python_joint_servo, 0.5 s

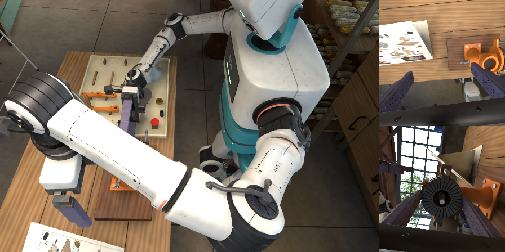R joints 62 30 -86 94 -7 25 -19, 443 138 160, 2 100 0, 0 0 -100, 90. L joints 134 50 -114 80 -65 106 -150, 471 351 310, 0 0 -100, 4 -100 0, 128. Torso joints 355. Base. Camera 305 577 835, -6 -59 -80, -100 2 6
right.servo_j([1.083, 0.527, -1.498, 1.643, -0.125, 0.444, -0.339])
right.gripper.move(0.090)
left.servo_j([2.335, 0.876, -1.983, 1.402, -1.140, 1.847, -2.616])
left.gripper.move(0.128)
torso.move(0.355)
base.move(0.000, 0.000, 0.000)

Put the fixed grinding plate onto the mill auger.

right.servo_j([1.089, 0.511, -1.503, 1.636, -0.127, 0.435, -0.333])
right.gripper.move(0.102)
left.servo_j([2.335, 0.877, -1.983, 1.402, -1.140, 1.847, -2.617])
